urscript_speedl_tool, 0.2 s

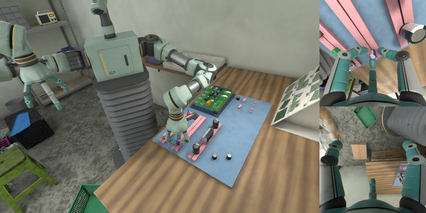R -470 307 531, 0 100 0, 96 0 28, 142, tips 0 -82 147, 71 41 147, -71 41 147. L 19 579 502, 0 100 0, 75 0 -66, 27, tips 0 22 146, 19 -11 146, -18 -11 147. Base. Camera 624, -7 59 80, 99 12 0

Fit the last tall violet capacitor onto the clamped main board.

speedl(in_tool([0.000, 0.000, 0.000, 0.00, 0.00, 0.00]), a=5) # right
rq_move(0) # right
set_thumb([0.000, 0.000, 0.000]) # right
set_index([0.000, 0.000, 0.000]) # right
set_middle([0.000, 0.000, 0.000]) # right
speedl(in_tool([0.000, 0.000, 0.000, 0.00, 0.00, 0.00]), a=5) # left
rq_move(221) # left
set_thumb([0.000, -0.019, -0.001]) # left
set_index([-0.017, 0.011, 0.002]) # left
set_middle([0.019, 0.015, 0.002]) # left
set_base([0.000, 0.000, 0.00])
